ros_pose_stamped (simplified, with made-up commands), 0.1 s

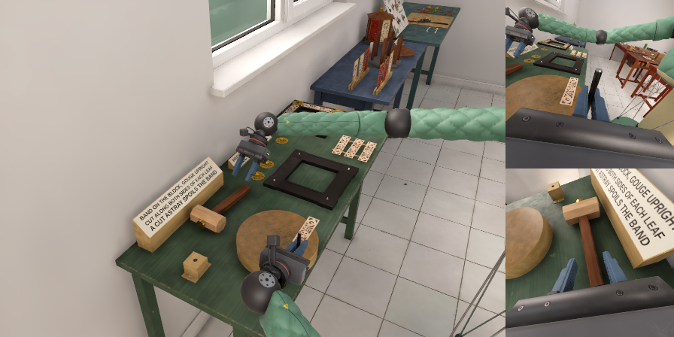R 987 47 866, 7 75 -66, 100 -9 -1, 48. L 636 324 949, -2 -99 -17, -100 2 0, 8. Base. Camera 375 1006 1688, 42 -71 -57, -86 -50 -1
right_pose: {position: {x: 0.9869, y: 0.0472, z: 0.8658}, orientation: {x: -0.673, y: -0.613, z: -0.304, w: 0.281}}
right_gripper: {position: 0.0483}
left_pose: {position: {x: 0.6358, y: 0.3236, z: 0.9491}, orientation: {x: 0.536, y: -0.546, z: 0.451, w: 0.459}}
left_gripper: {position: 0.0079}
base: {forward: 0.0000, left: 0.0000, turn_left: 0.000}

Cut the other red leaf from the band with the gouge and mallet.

right_pose: {position: {x: 0.9855, y: 0.0473, z: 0.8537}, orientation: {x: -0.659, y: -0.622, z: -0.306, w: 0.291}}
left_pose: {position: {x: 0.6352, y: 0.3234, z: 0.9496}, orientation: {x: 0.536, y: -0.546, z: 0.451, w: 0.459}}
left_gripper: {position: 0.0000}
base: {forward: 0.0000, left: 0.0001, turn_left: 0.000}
